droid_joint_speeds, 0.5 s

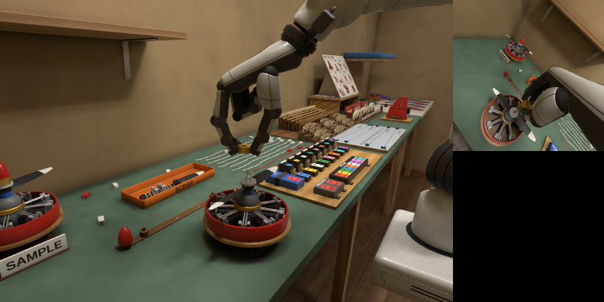R joints -54 -11 109 -41 61 27, 408 379 184, 1 0 -100, 94 35 1, 19, tips 22 47 176, 34 87 178, 8 87 177, -15 61 79, -31 59 72. Torso joints 327. Base. Camera 111 821 334, 59 -76 -29, -79 -62 1

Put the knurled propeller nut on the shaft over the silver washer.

[-0.01, -0.06, 0.09, 0.00, -0.04, 0.02, 0.97, -0.001, -0.006, 0.004, 0.000, 0.001, 0.002, 0.000, 0.003, 0.001, 0.000, 0.000, 0.000, 0.000, 0.000, 0.000, 0.000, 0.000, 0.000, 0.000]
